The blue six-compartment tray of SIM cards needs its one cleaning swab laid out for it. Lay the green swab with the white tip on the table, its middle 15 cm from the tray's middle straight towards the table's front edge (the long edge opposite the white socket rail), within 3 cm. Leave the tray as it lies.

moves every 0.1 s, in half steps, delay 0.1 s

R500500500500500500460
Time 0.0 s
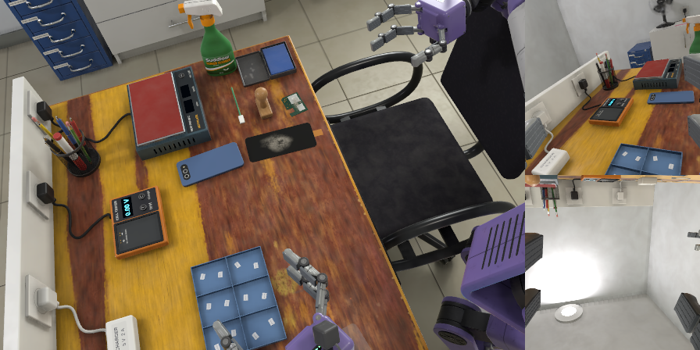C557 R543688440415507449549478416128e677700460 L472673309434507575575505566128e581680214

R484498503507500499460
R460496505516500497460
R441496508525500495500
R431496512533502496500
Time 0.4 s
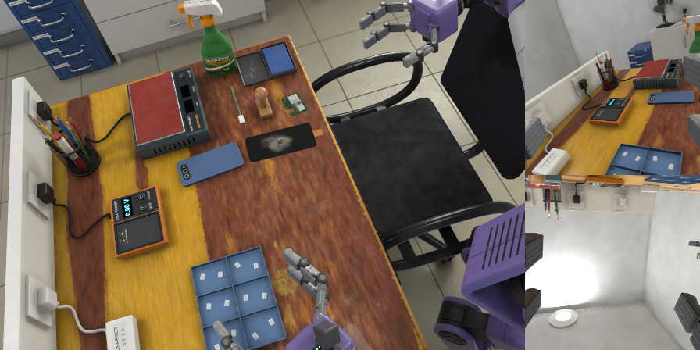C557 R535688441415514449549486414119e670693467 L472673309434507575575505566128e581680214

R430494510537502497460
R433496510537500497460
R437498512537498497460
R439498512536496499460
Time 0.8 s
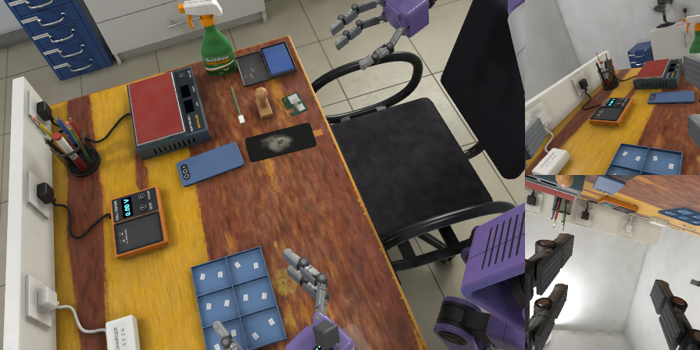C557 R520687444416530454550509414071e656673477 L472674309434507575575505566128e581680214

R450498509531496497465e442402515
R462498508524498498500
R471498509520498499500
R472500508520498499500
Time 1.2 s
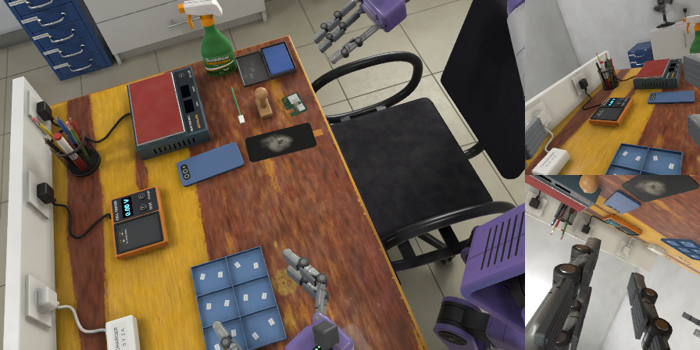C557 R511686445418539459553525419036e645658480 L472674309434507575575505566128e581680214

R465502509524496498500e458526515 Le499502498
R455502509530492495500
R448502510535490494500
R447502509535490494500
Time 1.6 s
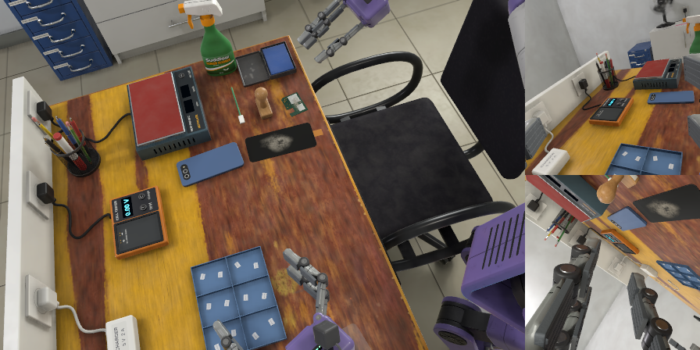C557 R501687447422550464558540430036e632666483 L472674309434507575575505566128e581680214

R450504509535488494500
R451504510533486493500
R448506510532486494500
R448508510532486494500
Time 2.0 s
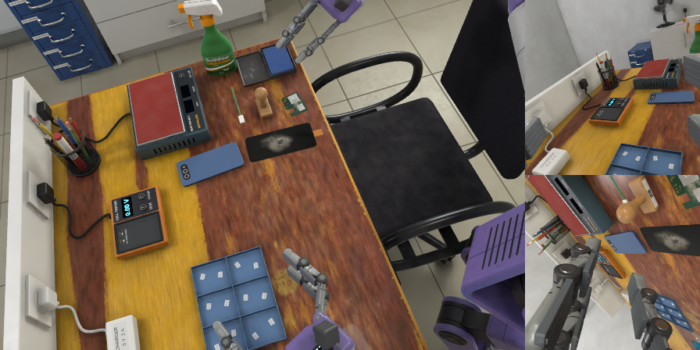C557 R491688449427561469566551446036e619671484 L472673309434507575575505566128e581680214

R450512509532484491500
R450512509532482491500
R447516509529482491500
R447518509528482489500
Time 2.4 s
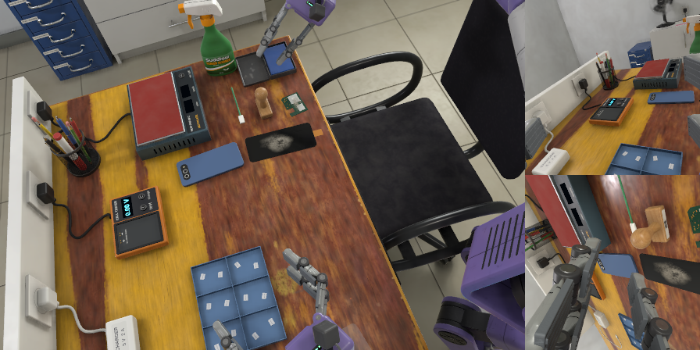C557 R478691452436574477577557471036e596673481 L472673309434507575575505566128e581680214

R447522509528480489500
R446526507526478488500
R447534506525478486500
R447540506527478485500
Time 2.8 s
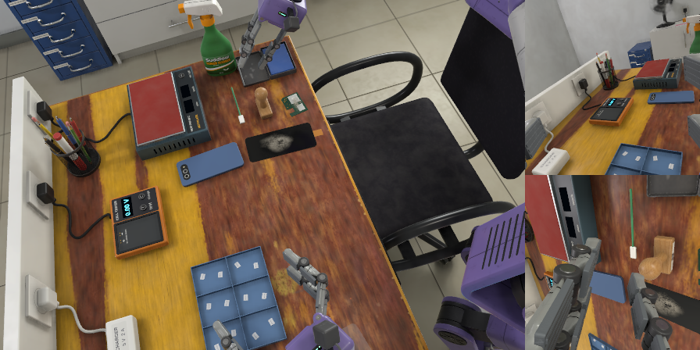C557 R468696453446582482584554493036e583672476 L472673309434507575575505566128e581680214

R450548503524478485500
R452554499521480482500
R459556498518482482500
R468554496513486484500
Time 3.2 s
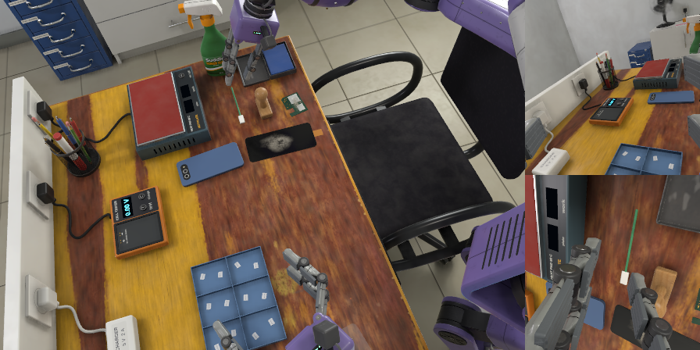C557 R456708454462592489590539518036e561670464 L472674309434507575575505566128e581680214

R480538498508492491500
hold
R500500500503500500500
hold
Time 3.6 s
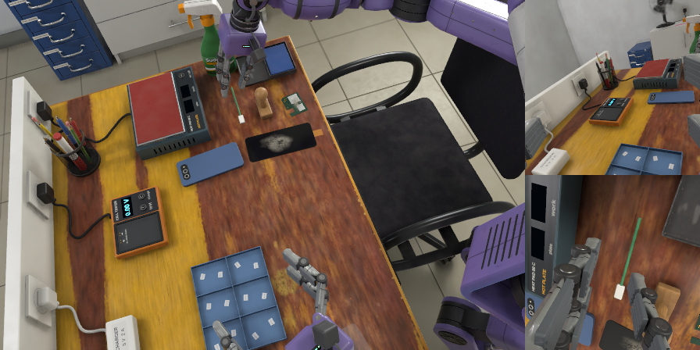C557 R453713453467594491591534523036e557671460 L472673309434507575575505566128e581680214

R499502498500500500496
R500514503502500493500
R501530504504500483500
R501538502506500476500
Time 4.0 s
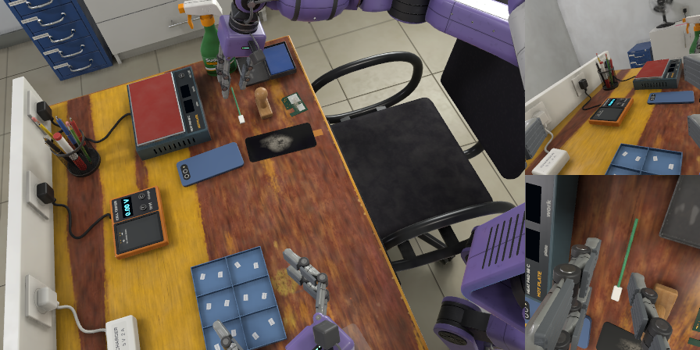C557 R454716454473596493593528524032e554670457 L472673309434507575575505566128e581680214

R501538502508500472500
R501534502508500472500
R503534500508500475500
R502532499507500484500
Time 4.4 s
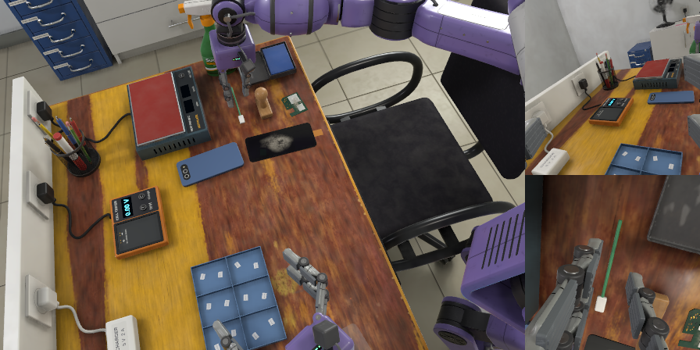C557 R454724454493600497597508525032e542668442 L472673309434507575575505566128e581680214

R500528500503500492500
R501522502
R501520502
R500514500
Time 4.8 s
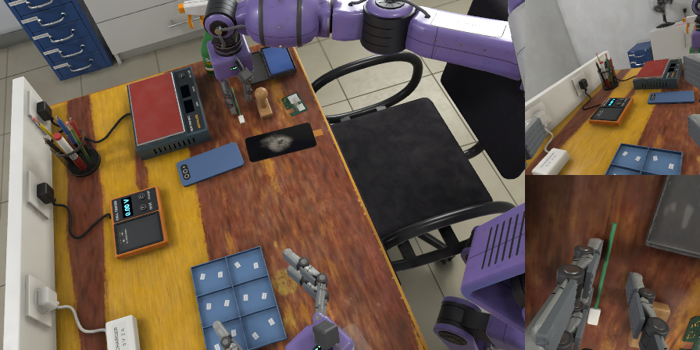C557 R454728454497600499597504525032e539669438 L472673309434507575575505566128e581680214

hold
hold
hold
R497514500500500500468
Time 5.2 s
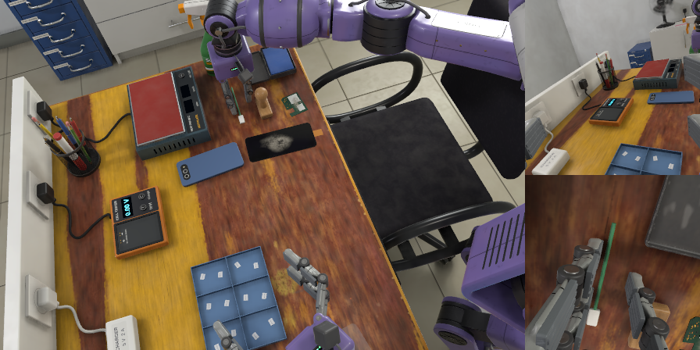C557 R454728454497600499597503525032e539669438 L472673309434507575575505566128e581680214

hold
hold
hold
hold
hold
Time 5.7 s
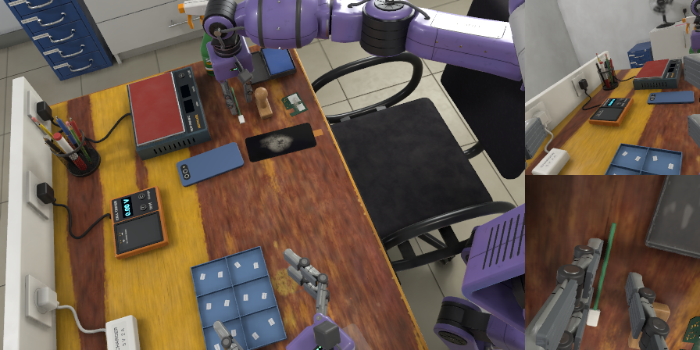C557 R454728454497600500597503525032e538669437 L472673309434507575575505566128e581680214

hold
hold
hold
R497508500
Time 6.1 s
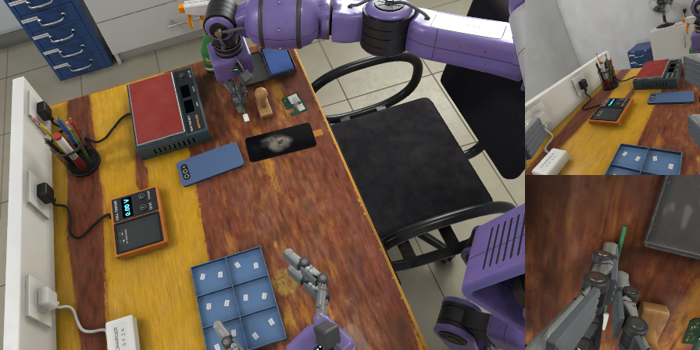C557 R454729454497600500597503525003e538669437 L472673309434507575575505566128e581680214

R497504500
R497490500
R499472498
R502448499
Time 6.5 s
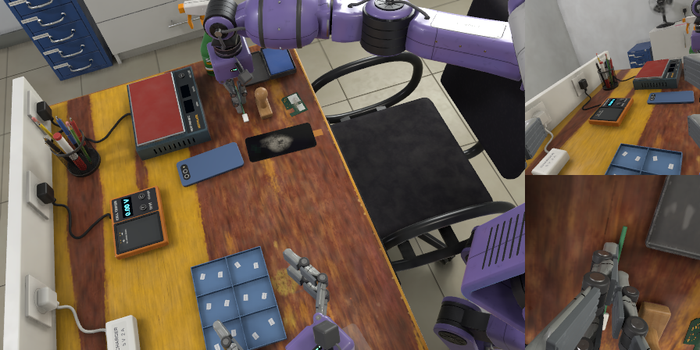C557 R454729454497600499597503525003e539669437 L472674309434507575575505566128e581680214

R506440498
R504460499
R502488499
hold
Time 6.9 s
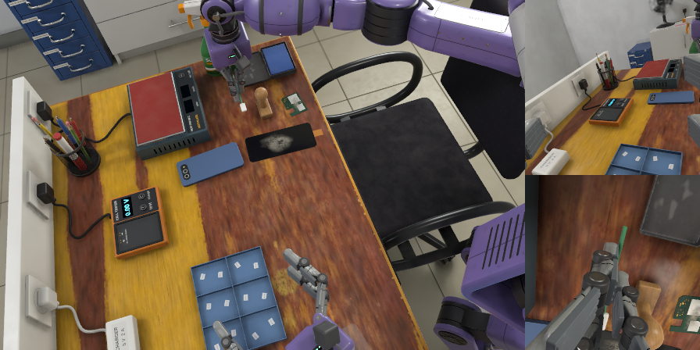C557 R455718454497600499597504525003e540664439 L472673309434507575575505566128e581680214

hold
hold
Le499490498
Le502478499
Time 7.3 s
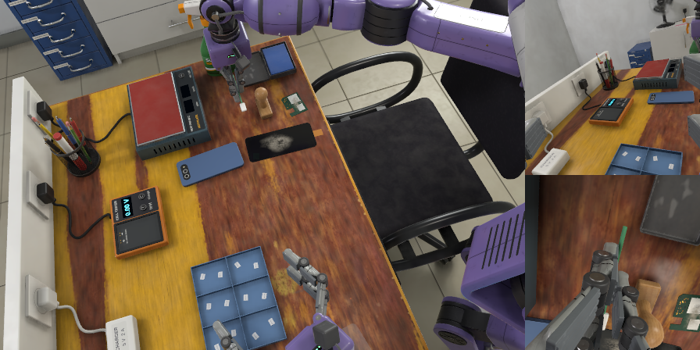C557 R455718454497600499597503525003e539664439 L472673309434507575575505566128e581680214

R500498500
R503478495500500503500 L499500496e504490499
R503450485499500508500 L497498490
R508446469499502517500 L497498484
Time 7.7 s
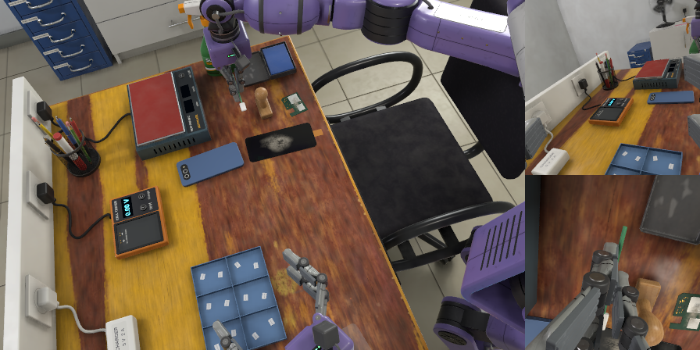C557 R455715453495600499597505525003e542662443 L472673308434507575575505566128e581677213

R512454453495500522500 L496498483
R517462443494500526500 L493496482
R518470435492500531500 L492496478
R520478428489498533500 L494496474e507510502
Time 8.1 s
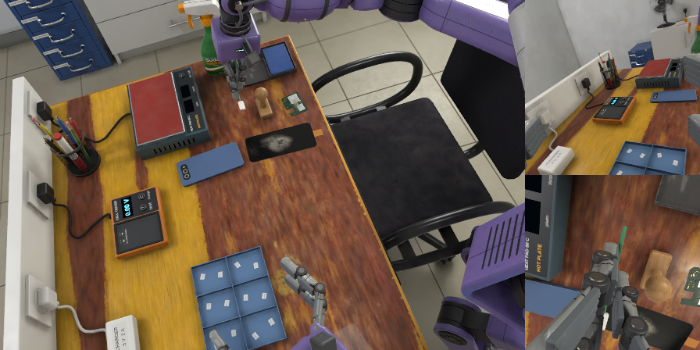C557 R457705444479598499595520524003e552664455 L471673305434507575575505566128e582680214

R520484428487498534500 L494496474e504500502
R518490429486498533500 L491496474e507498499
R518494429486498533500 L491496474e507498499
R519492426483498533500 L491496471e506500500
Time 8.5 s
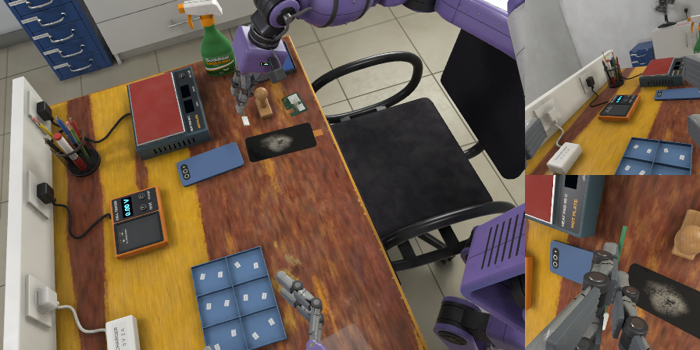C557 R462701426452587490584549522003e566671467 L469672298434507575575505566128e584682214

R522496421482496531500 L491498471e501504502
R524500414482496528500 L491496471e501502502
R524502405481496524500 L489496472e504498499
R528502400480494517500 L491496474e500498500
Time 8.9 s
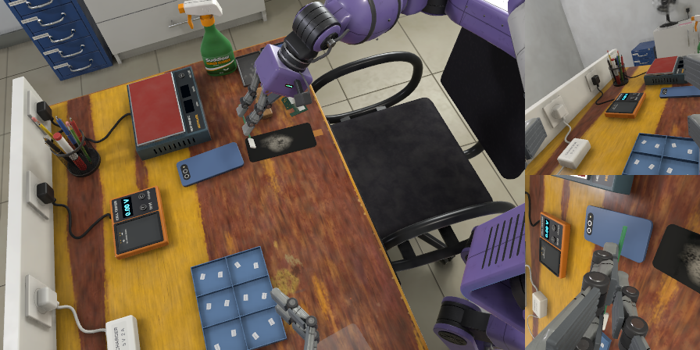C557 R467700408434572479570569516003e572680470 L467671292434507575575505565128e584682214

R529508399483494504500 L492496475e500498500
R529510399488494492500 L493496477e500496500
R531514400494494481500 L493498477
R530514406499494474500 L493498480
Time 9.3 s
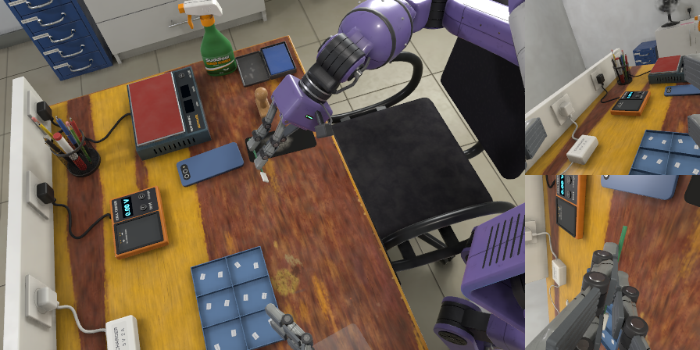C557 R474702385434569469569571511003e565684464 L465670286434507575575505565128e584682214

R528516416504494468500 L493498482e499494498
R524516424510496465500 L495498488e503490497
R524518430513498466500
R522516434514498467500 L500500497
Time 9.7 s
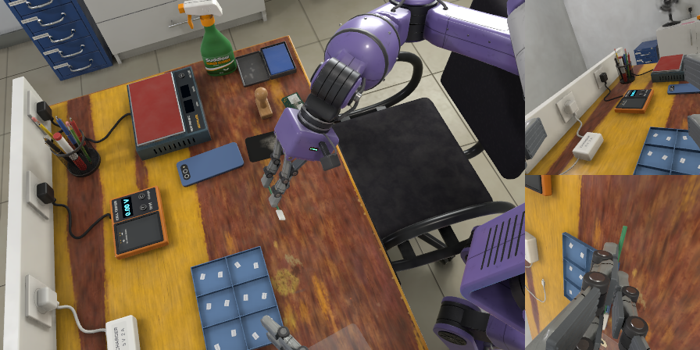C557 R479705369451582470582555515003e553680455 L464670283434507575575505565128e584681214

R522520436515498469500
R521522438518498469500
R522524436518500469500
R522528436519500470500
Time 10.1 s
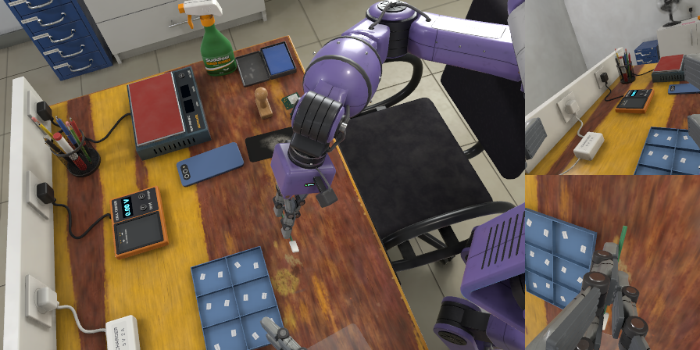C557 R484709355474594480593531522003e539674438 L464670283434507575575505566128e585681214

R522536436520500475500
R520542441520500477500
R515544450516500481500
R511546464511500488500
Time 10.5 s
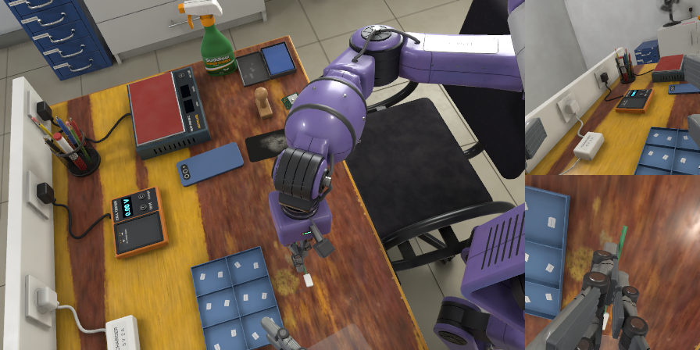C557 R489718339496600496597505525003e529672414 L464670283434507575575505566128e585681214

R507544478
R505538490502500499500
R502530496
R499520498
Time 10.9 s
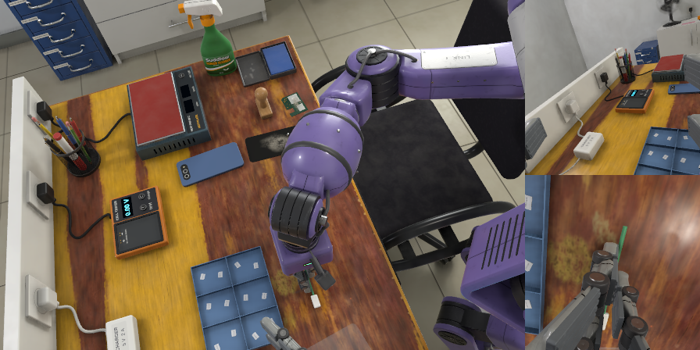C557 R490727335500600500597500525003e529676409 L464670283434507575575505566128e585681214

R500508500
hold
hold
hold
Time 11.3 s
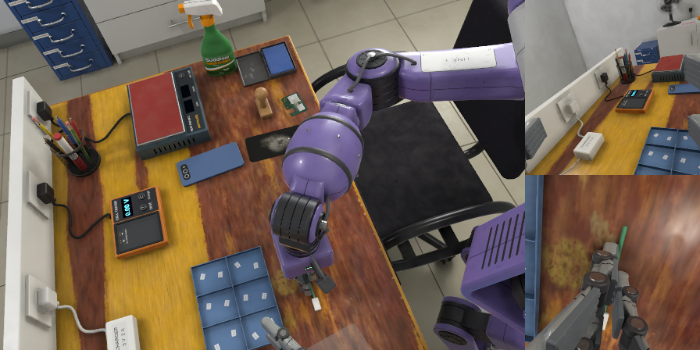C557 R490729335500600500597500525003e529676409 L464670283434507575575505566128e585681214

R498500501500500500514
hold
hold
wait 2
R500504500
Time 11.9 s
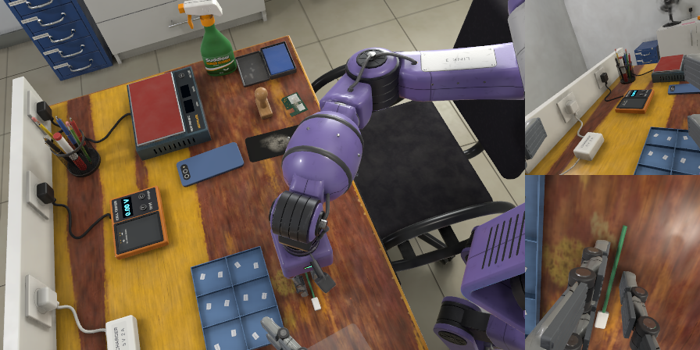C557 R490729335500600500597500525019e529676410 L464670283434507575575505566128e584681214

R500496500
R502478499
R503460500497500508540
R504452502491500521540
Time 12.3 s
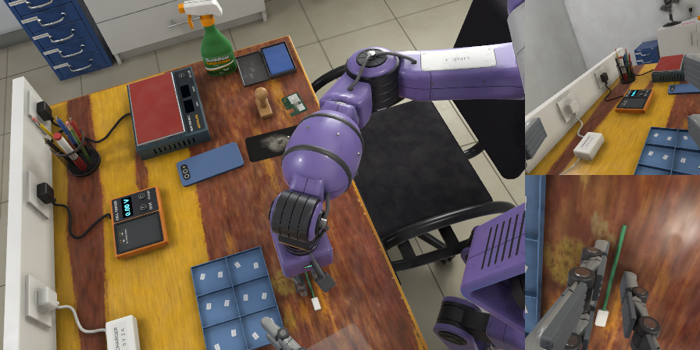C557 R490727335500600500597500525020e529675410 L464670283434507575575505566128e584681214

R505456503488500529540
R504460502488500532540
R507466502489500530540
R507470502489500530540
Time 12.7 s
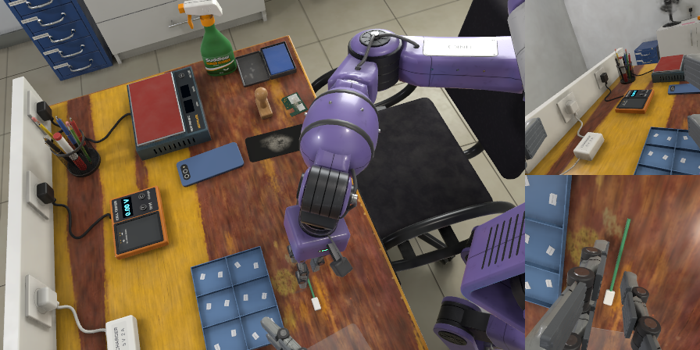C557 R491716336477597491594524524032e531671421 L464670283434507575575505566128e584681214

R508470503488500532529
R510470505488500532500
R511470504488500532500
R513472502488500532500
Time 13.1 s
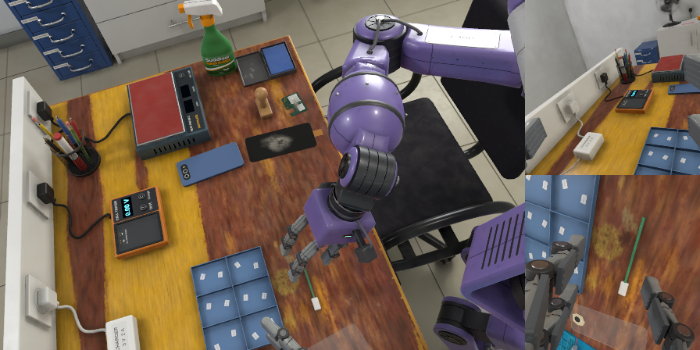C557 R493710336457589484586546521069e534671428 L464670283434507575575505566128e584681214

R516470507488500529500
R521466509489500528500
R519470507491498523500
R510486502
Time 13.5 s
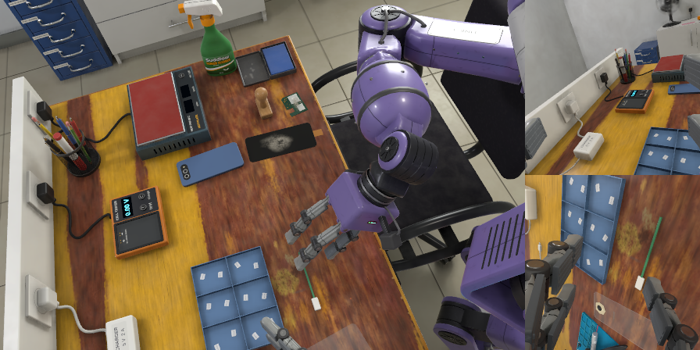C557 R498702338436573476572568515069e538673436 L464670283434507575575505566128e584681214

hold
hold
R500500500500500500500
hold
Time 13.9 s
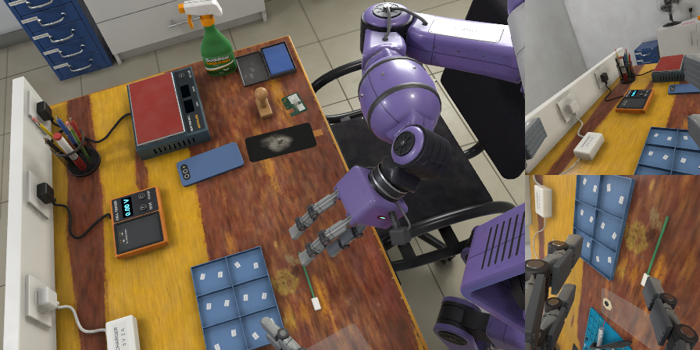C557 R498701338434571475570570515069e538673437 L464670283434507575575505566128e584681214

hold
hold
hold
hold
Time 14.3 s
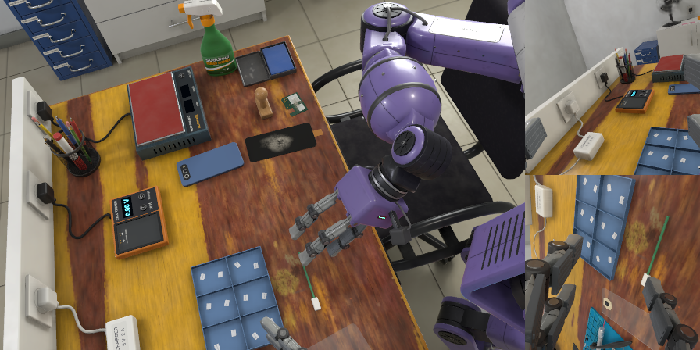C557 R498701338434571475570570515069e538673437 L464670283434507575575505566128e585681214

hold
hold
hold
hold
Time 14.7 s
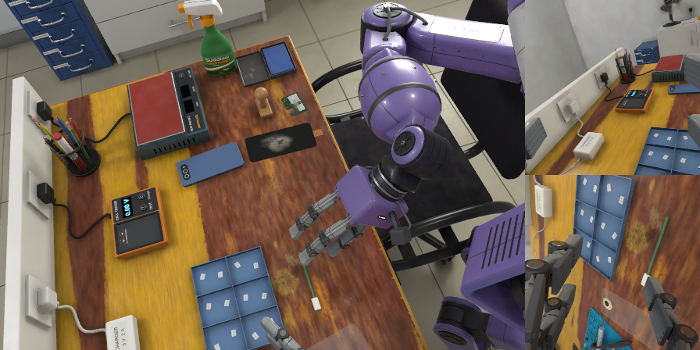C557 R498701338434571475570570515069e538673437 L464670283434507575575505566128e585681214

done
